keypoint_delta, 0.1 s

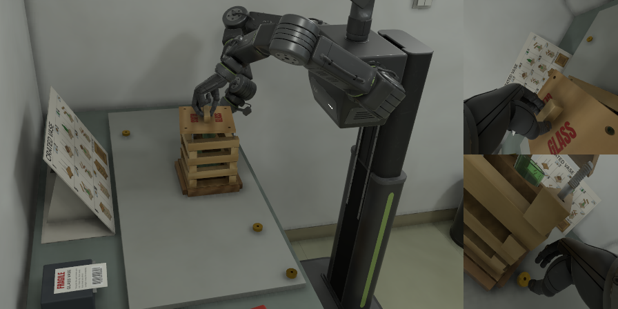R -18 867 1476, 0 100 0, -96 0 -29, 29, tips 12 18 104, 20 60 105, 5 60 105, -8 34 55, -18 33 50. L -40 688 1325, 3 97 -25, 100 0 9, 13, tips 13 -25 104, 19 -51 105, 5 -51 105, -9 -36 47, -18 -35 42. Base. Camera 1788, 3 53 85, 100 -5 0

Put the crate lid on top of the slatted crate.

R502513503504500499494500501t500499500m500500500r500500500l500500500 L506507526494500502520499499t501482494i499509496m500507496r499499500l500500500 B500500500
